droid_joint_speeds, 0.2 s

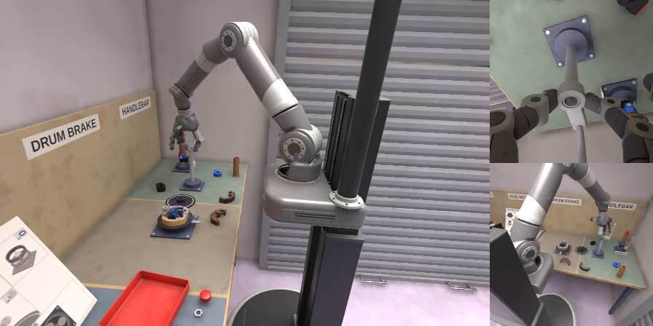R joints 24 33 -12 94 -23 58 -27, 533 -378 218, -6 -22 -97, 95 -30 1, 28, tips 0 -27 175, 30 94 176, 0 24 178, -30 94 176. Torso joints 799. Base. Camera 178 810 636, 7 -92 -38, -100 -9 4

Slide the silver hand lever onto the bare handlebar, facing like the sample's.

[-0.33, 0.17, -0.21, 0.15, -0.23, -0.34, 0.54, 0.92, 0.000, -0.008, 0.000, 0.000, 0.000, 0.000, 0.000, 0.014, 0.006, 0.000, 0.000, 0.000, 0.000, 0.000, 0.000, 0.00]
